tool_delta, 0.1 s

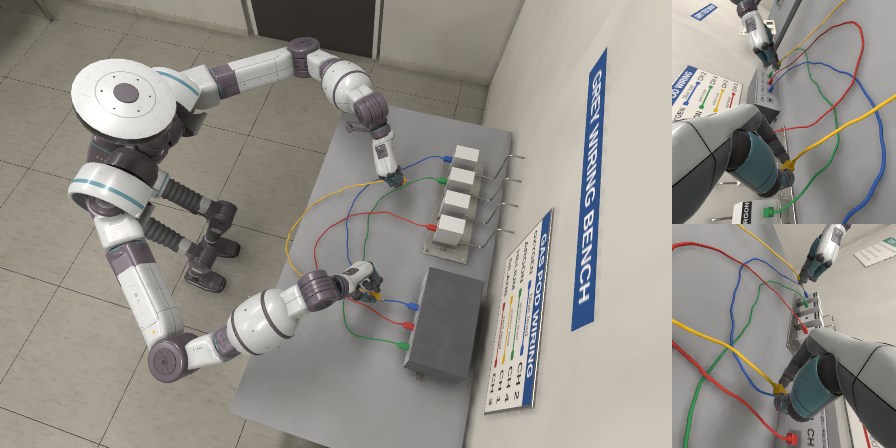R 82 1235 377, 50 82 -26, 50 -3 87, 3, tips 21 41 153, 24 73 155, 9 55 79. L 176 1211 753, 52 85 -2, 1 2 100, 3, tips 21 -41 153, 24 -72 155, 9 -55 79. Base. Camera 1321, -2 90 44, 100 2 0

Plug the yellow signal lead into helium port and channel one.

R487539517493500489497t502514496i502487495m500500500 L478473522510500514497t502487497i502513496m500500500 B500500500
